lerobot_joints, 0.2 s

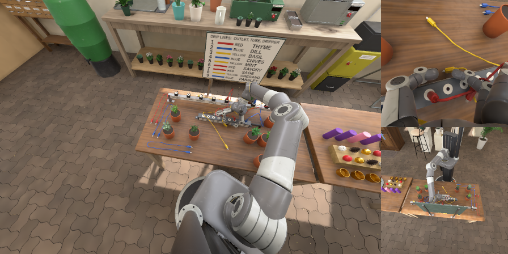R joints -1 79 38 55 -56 111 -108, 556 236 40, -65 4 -75, -15 97 18, 28, tips 0 -25 158, 30 130 152, 0 27 162, -30 125 156. Torso joints 746. Base. Head 35 61. Camera -6 193 858, 40 28 -87, 57 -82 0
{"j1.pos": -1.5, "j2.pos": 79.3, "j3.pos": 38.1, "j4.pos": 55.1, "j5.pos": -56.1, "j6.pos": 111.1, "j7.pos": -107.6, "grip.pos": 19, "thumb_x.pos": 0.0, "thumb_y.pos": -25.0, "thumb_z.pos": 157.7, "index_x.pos": 30.3, "index_y.pos": 129.6, "index_z.pos": 152.0, "middle_x.pos": 0.0, "middle_y.pos": 26.5, "middle_z.pos": 162.4, "ring_x.pos": -30.3, "ring_y.pos": 125.0, "ring_z.pos": 156.0, "t1.pos": 746.0, "forward.pos": 0.0, "left.pos": 0.0, "turn_left.pos": 0.0, "pan.pos": 35.1, "tilt.pos": 60.8}

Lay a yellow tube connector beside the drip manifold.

{"j1.pos": -8.0, "j2.pos": 80.3, "j3.pos": 34.9, "j4.pos": 50.3, "j5.pos": -62.2, "j6.pos": 118.0, "j7.pos": -118.7, "grip.pos": 19, "thumb_x.pos": 0.0, "thumb_y.pos": -25.3, "thumb_z.pos": 157.9, "index_x.pos": 30.3, "index_y.pos": 136.6, "index_z.pos": 142.0, "middle_x.pos": 0.0, "middle_y.pos": 27.0, "middle_z.pos": 162.3, "ring_x.pos": -30.3, "ring_y.pos": 125.0, "ring_z.pos": 155.4, "t1.pos": 746.1, "forward.pos": -0.1, "left.pos": 0.0, "turn_left.pos": -0.1, "pan.pos": 35.1, "tilt.pos": 60.8}
